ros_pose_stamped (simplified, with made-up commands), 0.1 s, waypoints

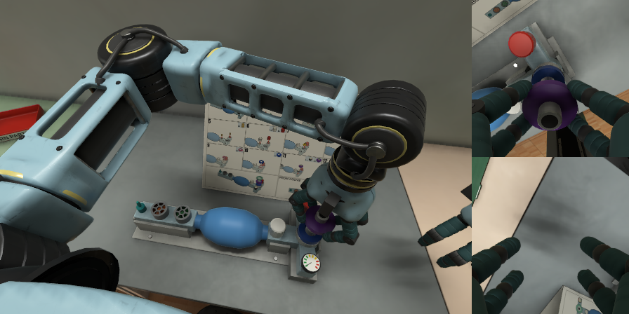R 400 -249 130, -1 1 -100, -72 70 1, 55, tips 19 -35 131, 19 36 131, -19 36 131, -19 -36 131. L 339 -33 152, 0 0 -100, -30 -95 0, 30, tips 19 23 129, 19 -24 130, -19 -25 130, -19 24 130. Base. Camera 123 30 528, 58 27 -77, 42 -91 0
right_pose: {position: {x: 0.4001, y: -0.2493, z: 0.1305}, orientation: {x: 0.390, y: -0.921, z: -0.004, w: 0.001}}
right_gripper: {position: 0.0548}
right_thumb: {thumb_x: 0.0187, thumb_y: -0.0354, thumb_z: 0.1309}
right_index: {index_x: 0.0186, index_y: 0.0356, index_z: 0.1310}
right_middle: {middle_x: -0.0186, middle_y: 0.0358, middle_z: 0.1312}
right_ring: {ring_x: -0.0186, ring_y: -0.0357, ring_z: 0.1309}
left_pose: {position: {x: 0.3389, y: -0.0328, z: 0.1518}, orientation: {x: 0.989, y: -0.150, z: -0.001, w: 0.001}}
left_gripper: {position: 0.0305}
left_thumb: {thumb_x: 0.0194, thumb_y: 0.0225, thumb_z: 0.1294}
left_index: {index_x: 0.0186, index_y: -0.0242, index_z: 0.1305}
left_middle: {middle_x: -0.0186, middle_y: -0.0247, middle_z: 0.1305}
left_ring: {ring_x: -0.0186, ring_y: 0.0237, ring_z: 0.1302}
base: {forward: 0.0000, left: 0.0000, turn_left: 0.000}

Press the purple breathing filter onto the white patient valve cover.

right_pose: {position: {x: 0.4002, y: -0.2485, z: 0.1303}, orientation: {x: 0.387, y: -0.922, z: -0.003, w: 0.001}}
right_gripper: {position: 0.0542}
right_thumb: {thumb_x: 0.0187, thumb_y: -0.0352, thumb_z: 0.1309}
right_index: {index_x: 0.0186, index_y: 0.0360, index_z: 0.1309}
right_middle: {middle_x: -0.0186, middle_y: 0.0357, middle_z: 0.1312}
right_ring: {ring_x: -0.0186, ring_y: -0.0368, ring_z: 0.1307}
left_pose: {position: {x: 0.3380, y: -0.0311, z: 0.1518}, orientation: {x: 0.989, y: -0.150, z: -0.001, w: 0.002}}
left_gripper: {position: 0.0156}
left_thumb: {thumb_x: 0.0183, thumb_y: -0.0069, thumb_z: 0.1150}
left_index: {index_x: 0.0206, index_y: 0.0218, index_z: 0.1005}
left_middle: {middle_x: -0.0166, middle_y: 0.0213, middle_z: 0.1005}
left_ring: {ring_x: -0.0166, ring_y: -0.0213, ring_z: 0.1012}
base: {forward: -0.0003, left: 0.0004, turn_left: 0.001}
